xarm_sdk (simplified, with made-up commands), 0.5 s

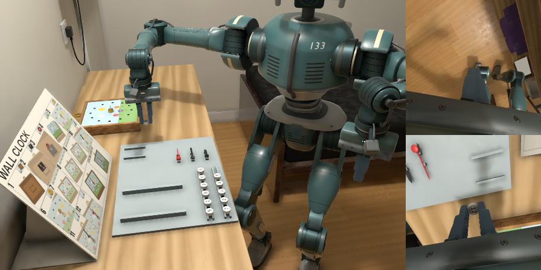R 361 -409 105, 0 1 -100, 60 -80 -1, 18. L 421 260 148, -1 0 -100, -8 -100 0, 0. Base. Camera 1197 288 690, -74 -43 -52, -48 87 -3
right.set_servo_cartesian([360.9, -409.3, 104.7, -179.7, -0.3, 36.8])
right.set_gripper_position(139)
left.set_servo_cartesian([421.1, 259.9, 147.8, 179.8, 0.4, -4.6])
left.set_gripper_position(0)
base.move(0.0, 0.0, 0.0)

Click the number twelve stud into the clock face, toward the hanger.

right.set_servo_cartesian([338.8, -567.1, 103.6, -180.1, -0.5, 36.9])
right.set_gripper_position(0)
left.set_servo_cartesian([421.1, 260.0, 147.5, 179.8, 0.4, -4.6])
